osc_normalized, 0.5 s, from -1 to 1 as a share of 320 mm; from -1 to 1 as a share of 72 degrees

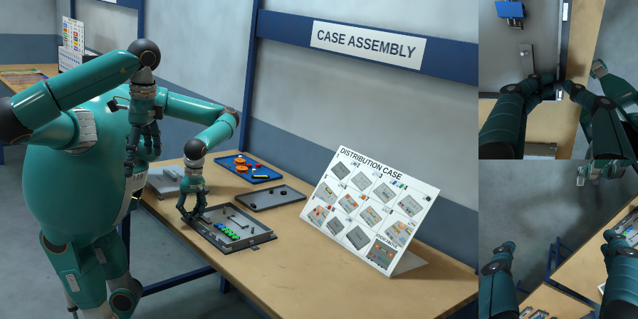R 298 -400 381, 1 0 -100, 0 100 0, 126, tips 0 -75 146, 12 74 147, -12 74 147. L 309 32 33, 0 -1 -100, -67 -74 1, 12, tips 0 15 146, 12 -14 146, -12 -14 147. Base. Camera 678 -1378 780, -15 93 -34, 98 19 9

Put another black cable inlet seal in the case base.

[0.000, 0.000, 0.000, 0.000, 0.000, 0.000, -1.00, 0.000, 0.000, 0.000, 0.000, 0.000, 0.000, 0.000, 0.000, 0.000, 0.021, 0.026, 0.063, 0.000, 0.000, 0.028, 0.68, 0.000, 0.019, 0.002, 0.000, -0.008, 0.001, 0.000, -0.012, 0.001, 0.000, 0.000, 0.000]
